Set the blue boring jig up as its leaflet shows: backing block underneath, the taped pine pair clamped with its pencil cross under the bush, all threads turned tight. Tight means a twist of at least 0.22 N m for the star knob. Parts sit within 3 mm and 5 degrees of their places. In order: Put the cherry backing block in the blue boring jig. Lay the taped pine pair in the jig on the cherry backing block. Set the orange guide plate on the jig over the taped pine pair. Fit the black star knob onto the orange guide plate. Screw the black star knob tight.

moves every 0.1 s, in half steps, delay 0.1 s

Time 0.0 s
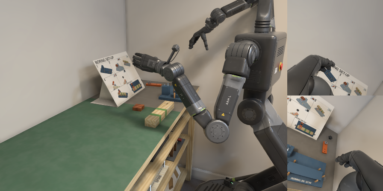C519 R591541628500600500422500563096t515488623i521606624m504606625r487607622l472604602e684466624 L506544543492512599595531504096t515512623i521394624m504394625r487393622l472396602e576606466

hold
Lm500502500
L500500502i498500500m500519499r500511501l500502501
Li496500500m500544485r500542494l502524507
Li495500500m502555462r502564467l506554496
R500498502 Lm502542456r503551448l507561468
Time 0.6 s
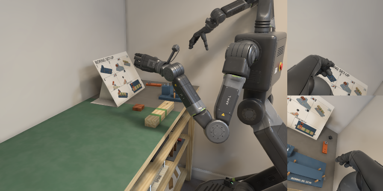C519 R591542628500600500422500563096t515488623i521606624m504606625r487607622l472604602e684466624 L507544543492512599595531504081t515512623i517394624m504438610r488437614l474422609e576606466

Li498500500m502518468r502524456l505539455
Lr501504479l501511465
Lm500501494l500499483
Lm500500496r500500498
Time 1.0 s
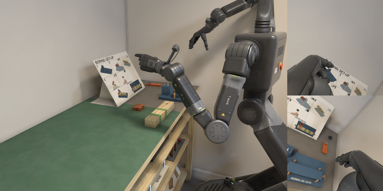C519 R591541628500600500422500563096t515488623i521606624m504606625r487607622l472604602e684466624 L507544543492512599595531504072t515512623i516395624m506456577r490461571l478461563e576606466

Lr500499496l501500497 B497503497
Lr500499496 B490511489
Lr500500498 B480521479
Lr500500499 B471531470
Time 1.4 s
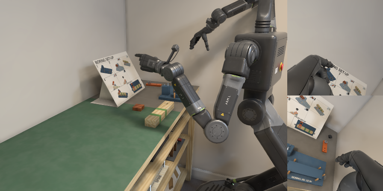C519 R595542626500600499424501566096t515488623i521606624m504606625r487607622l472604602e688466617 L507545543495512599595531501072t515512623i516395624m506456575r490460567l479461560e575606462

B464539463
B460545458
B459546457
L496500504 B461544458
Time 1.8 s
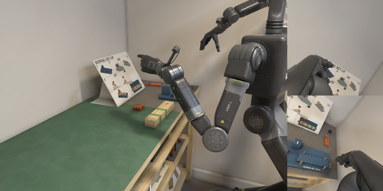C519 R607541604500600500433500574096t515488623i521606624m504606625r487607622l472604602e698466586 L510544532507511599594532490072t515512623i516395624m506456575r490460567l479461560e568606446

B466538462
B472531469
B480522479
B490511489
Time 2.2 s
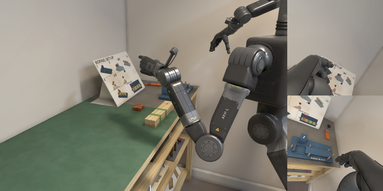C519 R614541588500600500440500580096t515488623i521606624m504606625r487607622l472604602e704466562 L511544525516511598593531481072t515512623i516395624m506456575r490460567l479461560e560606435

hold
hold
hold
hold
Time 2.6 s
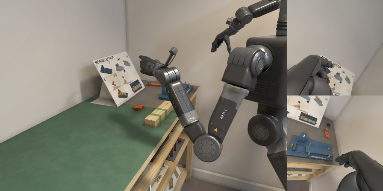C519 R615542589500600499440500580096t515488623i521606624m504606625r487607622l472604602e704466561 L512544527516512598593531481072t515512623i516395624m506456575r490460567l479461560e560606435

hold
hold
hold
hold
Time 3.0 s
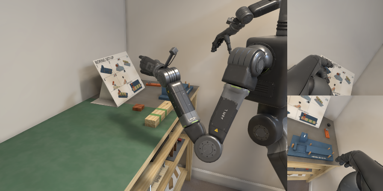C519 R615541587500600500440500580096t515488623i521606624m504606625r487607622l472604602e704466561 L511544525516511598593531481072t515512623i516395624m506456575r490460567l479461560e560606434

L493506510494502500500t500499500i500501500
L483516515488502499500t500494502i500506502
L470534528474504500500t500489501i500509501
L460552540462504500500t500492501i500509501
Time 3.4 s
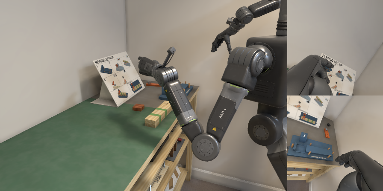C519 R615541588500600500440500580096t515488623i521606624m504606625r487607622l472604602e704466561 L509548529518520596593529477064t515507624i516400625m506456575r490460567l479461560e555604434

L455574553450504501500
L457590559442500499500t500496500i500505500
L466600560438494500500t500496500
L474604560436490500500t500499500i500501500
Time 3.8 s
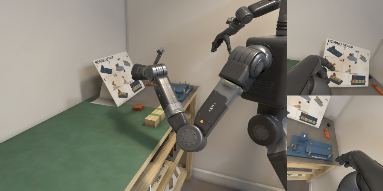C519 R615541588500600500440500580096t515488623i521606624m504606625r487607622l472604602e704466561 L500567540518555581593518467053t515500625i516408625m506456575r490460567l479461560e542596438

L481606559438484498500t500493501i500508501m500500498r500500498l500500499
L483604557442478497500t500499500i499500500m500500499r500500499
L485596553448476497500t500496500i500504500
L485582547456478499500t500492500i500508500m500500498r500499498l500500498
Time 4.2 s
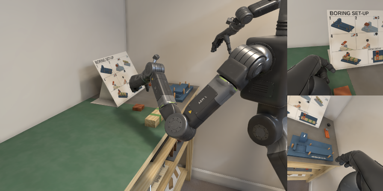C519 R615541588500600500440500580096t515488623i521606624m504606625r487607622l472604602e704466561 L496590550511583554597504475048t515497625i515411626m506456573r490460565l479461559e536593453

L488556533470484500500t500501500i500498500m500500501r500500501l500500501
L493534520482490499500r500500501l500500501
L496514508492494498500
hold
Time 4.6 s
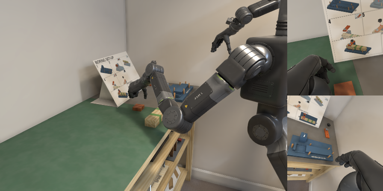C519 R615542588500600500440500580096t515488623i521606624m504606625r487607622l472604602e704466561 L494599555508591542598500483049t515497625i515410626m506456574r490460566l479461560e536592463

hold
hold
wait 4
L500500498500504500500t500498500i500503500
L500502498500508500500
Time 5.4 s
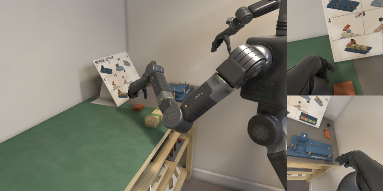C519 R615542588500600500440500580096t515488623i521606624m504606625r487607622l472604602e704466561 L494599555508591542599500483050t515497625i515409626m506456574r490460566l479461560e536592462

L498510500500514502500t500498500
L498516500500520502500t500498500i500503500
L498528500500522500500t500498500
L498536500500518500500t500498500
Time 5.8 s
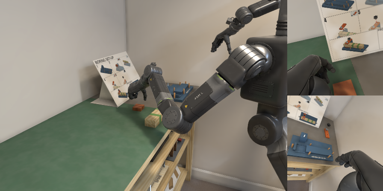C519 R615542588500600500440500580096t515488623i521606624m504606625r487607622l472604602e704466561 L493602555512591540596500472045t515495625i515413626m506456574r490460566l479461560e535592459

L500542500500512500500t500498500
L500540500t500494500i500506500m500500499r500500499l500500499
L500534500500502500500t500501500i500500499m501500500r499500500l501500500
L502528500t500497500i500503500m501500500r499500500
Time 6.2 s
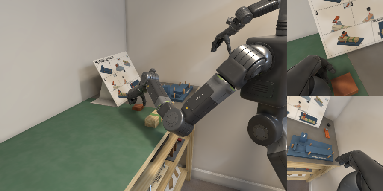C519 R615542588500600500440500580096t515488623i521606624m504606625r487607622l472604602e704466561 L493611555515591539594500465040t515491625i515417626m506456574r490460566l478461559e537593457

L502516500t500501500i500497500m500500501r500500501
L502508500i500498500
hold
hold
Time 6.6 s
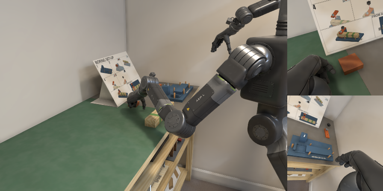C519 R615541588500600500440500580096t515488623i521606624m504606625r487607622l472604602e704466561 L493614555515591539594500465041t515492625i515415626m506456575r490460566l479461560e537594456

hold
L500490500
L498480504
L493466512
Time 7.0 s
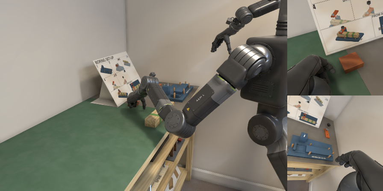C519 R615541588500600500440500580096t515488623i521606624m504606625r487607622l472604602e704466561 L493613555515591539594500465041t515492625i515414625m506456575r490460566l479461560e537594457

L489458525
L480458541
L475466554
L473486556
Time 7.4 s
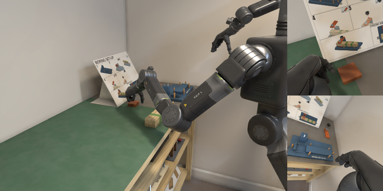C519 R615541588500600500440500580096t515488623i521606624m504606625r487607622l472604602e704466561 L489605563515591539594500465041t515492625i515414625m506456575r490460566l479461560e534589466

L477506549502498500500
L484524535
L491534519
L496536504
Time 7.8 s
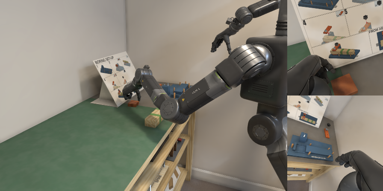C519 R615542588500600500440500580096t515488623i521606624m504606625r487607622l472604602e704466561 L486609570515591540594500465041t515492625i515414625m506456575r490460566l479461560e535587474

L500530500
L502520498
L502510500
hold
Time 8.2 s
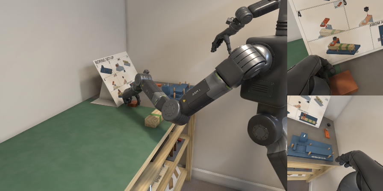C519 R615542588500600500440500580096t515488623i521606624m504606625r487607622l472604602e704466561 L485614571515590540594500465041t515492625i515414625m506456575r490460566l479461560e536589473

L502500500
L502498498
hold
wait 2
Li500503500
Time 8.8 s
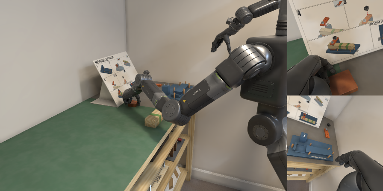C519 R615542588500600500440500580096t515488623i521606624m504606625r487607622l472604602e704466561 L486614571515590540594500466041t515492625i515414625m506456575r490460566l479461560e536589473

Lt500494499i500509500
Lt500490499i500512500
Lt500490500i500511500
Lt500491500i500505500
Lt500495500i501507499m500500499r500500499l500500499
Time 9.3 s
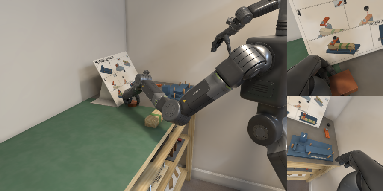C519 R615542588500600500440500580096t515488623i521606624m504606625r487607622l472604602e704466561 L486614571515590540594500466030t515485625i515424626m506456575r490460566l479461560e536589473

Lt501487498i502515497m500500497r500500497l500500497
Lt501480496i502522495
Lm500500497r500500497
L502494500t501477495i502523494m500500497r500500497l501499497
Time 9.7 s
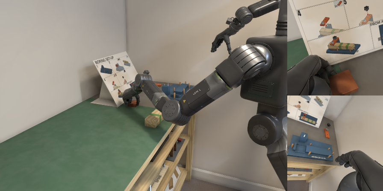C519 R615542588500600500440500580096t515488623i521606624m504606625r487607622l472604602e704466561 L486614571515590540594500466029t515484624i515425625m506456572r490460564l479461557e536589473

L502490500m500500497
L500478500m500500497r500500497
L500468498t501478496i504523495m500500497r500500497l500500498
L500458498
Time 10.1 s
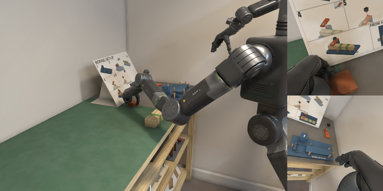C519 R615542588500600500440500580096t515488623i521606624m504606625r487607622l472604602e704466561 L485612571515590540594500466028t515484624i514425625m506456568r490460560l479460554e535588474

L502460498m500500497r500499497l500500498e486486501
L502468500
L502478498m500500497l500499498
hold
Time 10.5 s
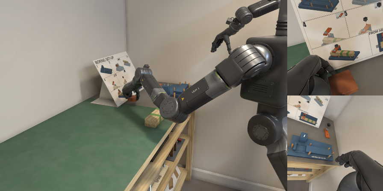C519 R615542588500600500440500580096t515488623i521606624m504606625r487607622l472604602e704466561 L486605571515590540594500466029t515484624i516425625m506456565r490459557l479460552e533586474

L500494498m500499498r499499499l500499499
hold
hold
Lr500498499
L506496500
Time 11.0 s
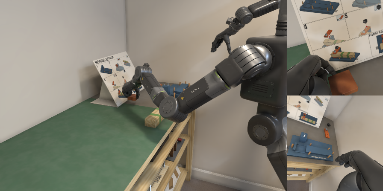C519 R615542588500600500440500580096t515488623i521606624m504606625r487607622l472604602e704466561 L485604570515590540594500466029t515484624i516425625m506455563r490458556l478459551e533586474

L516492503
L534482506500502500500
L555470509
L577462509502504500500
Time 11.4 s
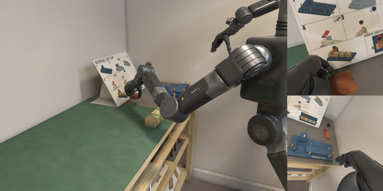C519 R615542588500600500440500580096t515488623i521606624m504606625r487607622l472604602e704466561 L492601572515590540594500465029t515484624i516425625m506455563r490457556l478459551e534587475

L599456512502504498500
L609454516
L615456519500504498500
L616464527
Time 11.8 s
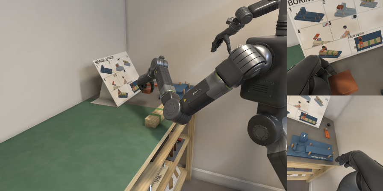C519 R615542588500600500440500580096t515488623i521606624m504606625r487607622l472604602e704466561 L513593575517590541593500463029t515484624i516425625m506455563r490457556l478459551e539590478

L612474537e531504546
L611484547500502500500t503478496e531498552
L606496558e517484551
L598506564500502498500e503468550
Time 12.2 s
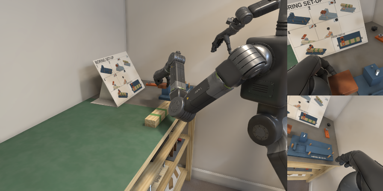C519 R615542588500600500440500580096t515488623i521606624m504606625r487607622l472604602e704466561 L536590584517590540592500462029t516484624i516425625m506455563r490457556l478459551e545589488

L590518571498504498500e499460552
L574528568e513474549
L557536557e529492542
L538536540e532504526
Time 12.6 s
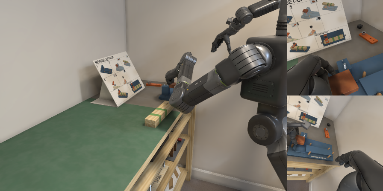C519 R615542588500600500440500580096t515488623i521606624m504606625r487607622l472604602e704466561 L552595597518590539592499460029t516484624i516425625m506455563r490457556l478459551e548584498

L521534523e523506511
L509528510
L502520500
L500510496
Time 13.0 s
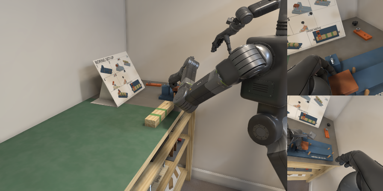C519 R615542588500600500440500580096t515488623i521606624m504606625r487607622l472604602e704466561 L555602601518590539592498460029t516484624i516425625m506455563r490457556l478459551e551585499

hold
hold
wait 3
L498496496
hold
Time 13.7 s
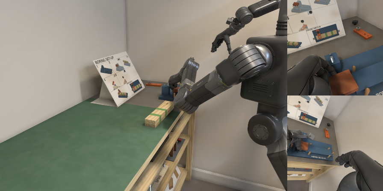C519 R615542588500600500440500580096t515488623i521606624m504606625r487607622l472604602e704466561 L555602601518590539592499460029t516484624i516425625m506455563r490457556l478459551e551586499

hold
hold
L498500498488502507500
L496502498479502511500
L496504498481502509500
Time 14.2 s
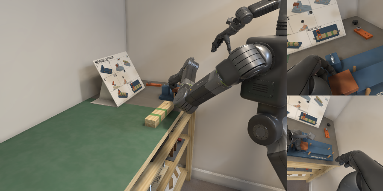C519 R615542588500600500440500580096t515488623i521606624m504606625r487607622l472604602e704466561 L554602600516592534591499459029t516484624i516425625m506455563r490457556l478459551e551583501

L498508498490500505500
L500508498t501477495
L500506498
L500504498504500498500
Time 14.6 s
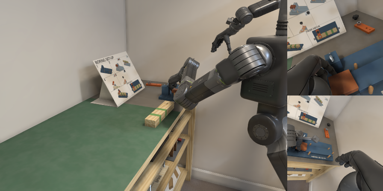C519 R615542588500600500440500580096t515488623i521606624m504606625r487607622l472604602e704466561 L554604600513595528591500459029t516484624i516425625m506455563r490457556l478459551e552583503

L500502498508500498500
L500504496512500497500
L500504494514502499500
L500508494516502501500
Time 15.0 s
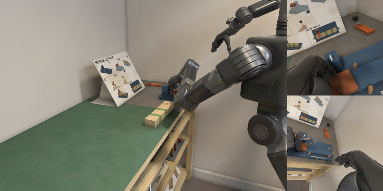C519 R615542588500600500440500580096t515488623i521606624m504606625r487607622l472604602e704466561 L554606600514593534591500459029t516484624i516425625m506455563r490457556l478459551e551586499

L498512494514500503500
L500512494510500501500
L500510496
L500506496
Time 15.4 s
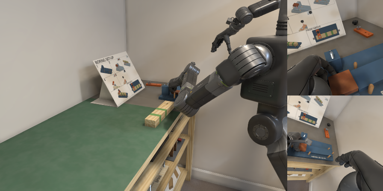C519 R615542588500600500440500580096t515488623i521606624m504606625r487607622l472604602e704466561 L554608600514590541591505459029t516484624i516425625m506455563r490457556l478459551e551589496

L500504496
L500502498498500494500
L498504500495500490500
L496504500
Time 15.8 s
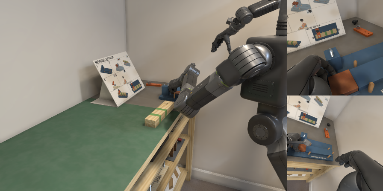C519 R615542588500600500440500580096t515488623i521606624m504606625r487607622l472604602e704466561 L554609600516590540591502459029t516484624i516425625m506455563r490457556l478459551e551589496

L498506498498500496500
hold
hold
hold
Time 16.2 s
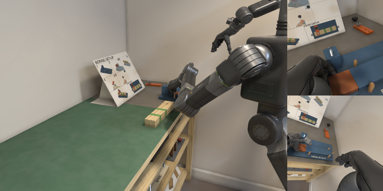C519 R615542588500600500440500580096t515488623i521606624m504606625r487607622l472604602e704466561 L554610600518590539591500459029t516484624i516425625m506455563r490457556l478459551e552588496

L500498498500500500500
hold
hold
hold
Lt501486498i501514497
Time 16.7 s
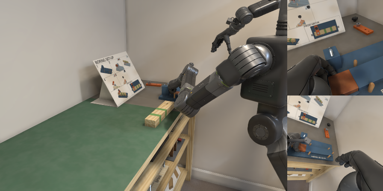C519 R615542588500600500440500580096t515488623i521606624m504606625r487607622l472604602e704466561 L554610600518590539591500459029t516484624i516425625m506455563r490457556l478459551e552589496

Lt500498500i500502500
Lt500501500i500499500
Lt500501500i500499500
Lt500502500i500498500
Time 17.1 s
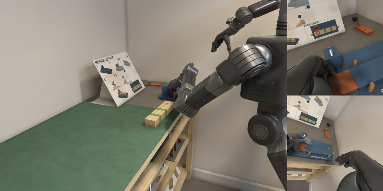C519 R615542588500600500440500580096t515488623i521606624m504606625r487607622l472604602e704466561 L554610600518590539591500459033t516487624i515423626m506455563r490457556l478459551e552589496

Lt500502500i500498500
L498498498t500507500i500492500m500501503r500502502l500501501
Lt500507500i500488500m500501506r500501504l500501503
Li500487499r500502507l501503504
Li500489499m500500506r500501506l501501506
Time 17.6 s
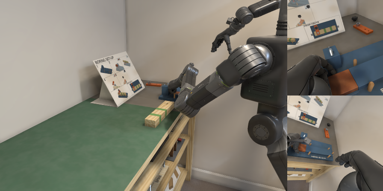C519 R615542588500600500440500580096t515488623i521606624m504606625r487607622l472604602e704466561 L554610600518590539591500459043t516493625i515415626m506456568r490459559l478460554e552589496

R500496500 L494496498i500491499m500500506l500500504
R506494504502498500500e516510507 L492496496t499500500i500491499r500499505l500500502
R519486511502496500500e537528518 L490486493r500500504l500500502
R539474520504492498500e568554530 L487468485m500500501r500500504
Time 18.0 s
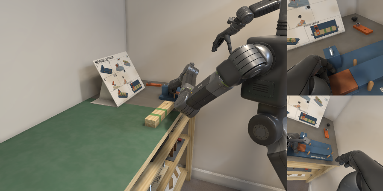C519 R617540589500600501439499579096t515488623i521606624m504606625r487607622l472604602e708468562 L554609599518590539591499458045t515494625i515413626m506456574r490459565l478461558e551589496

R556462531506486498500e588574531 L483448477i500493498r500501502
R570456540510480497500e597580518 L482430471r500501500l501500501
R571460546512476499500e589580509 L488418467500502502500
R559472547512470499500e571578512 L496408462500506504500i500504501r500500499e464468498
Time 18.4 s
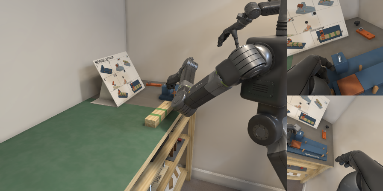C519 R631533598500600507429495571096t515488623i521606624m504606625r487607622l472604602e726484566 L551596594518590539591500458048t515494625i515406624m506456574r490460566l479461559e547586495

R531490542510464499500 L504408462500510506500i500506501e452456499
R496510534508456504500 L504412468500510508500i500506501e458454504
R463526524504452508500 L503428476498508508500e475464512
R441534514503452510500 L499450486498502506500e489476513
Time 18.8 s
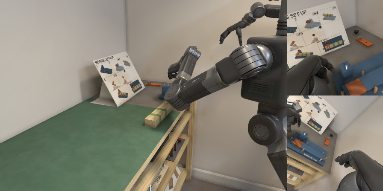C519 R632534605494599511412490547096t515488623i521606624m504606625r487607622l472604602e731496571 L552579588515591539588505453045t514494625i515412625m506456574r490460566l479461559e539578495

R436532506501460510500 L496472492500498504500
R450522497500472508500 L496488498500498502500
R468510494498484506500
R486502493
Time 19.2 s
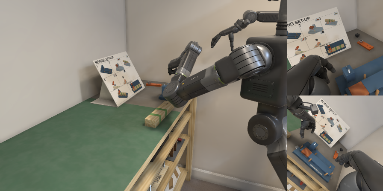C519 R621539606487599509405485527096t515488623i521606624m504606625r487607622l472604602e726497577 L551576587513591538588507454045t514494625i515413625m506456574r490460566l479461559e538576497

R496498496500498502500
hold
L500498496
hold
hold
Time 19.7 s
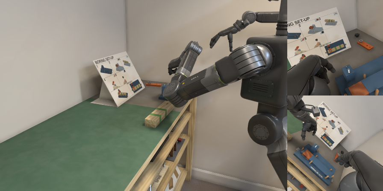C519 R621539606486599509405484526096t515488623i521606624m504606625r487607622l472604602e726497577 L552576587513591538588507454045t514494625i515413625m506456574r490460566l479461559e538576496

R500498494
R500496494
R500496494
hold
hold
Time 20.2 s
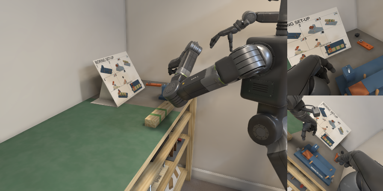C519 R621539606486599509405484526096t515488623i521606624m504606625r487607622l472604602e726497577 L552576587513591538588507454045t514494625i515413625m506456574r490460566l479461559e538576496

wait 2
Ri501500500r500495501
Rm501500500r500472499l501485506
Ri502500500m502500500r501440477l505454502
Rr502441452l507437478
Rr505466447l506453454
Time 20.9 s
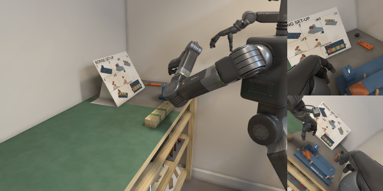C519 R621539606486599509405484526096t515488623i523605624m505606625r485559611l473572609e726497577 L552576587513591538588507454045t514494625i515413625m506456574r490460566l479461559e538576496

Rr503492468l504481457
Rr500500489l500500479
Rr500500497l500501493
B500500501
